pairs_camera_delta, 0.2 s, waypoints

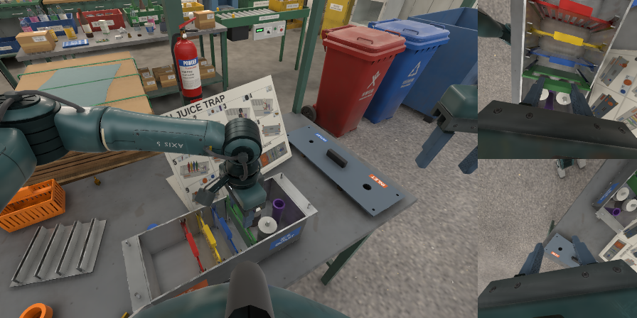R 340 5 363, 0 72 70, -98 -14 15, 56. L 5 122 505, 0 72 69, -48 -61 63, 49. Base. Camera 572, 0 -72 -69

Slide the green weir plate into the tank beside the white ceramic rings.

R: position x=+0 y=+0 z=+0 | L: position x=+0 y=+17 z=+17 rotation rx=+0.2 ry=-0.1 rz=+0.0 grip=-10 | base forward=+0 left=+0 turn_left=+0.0
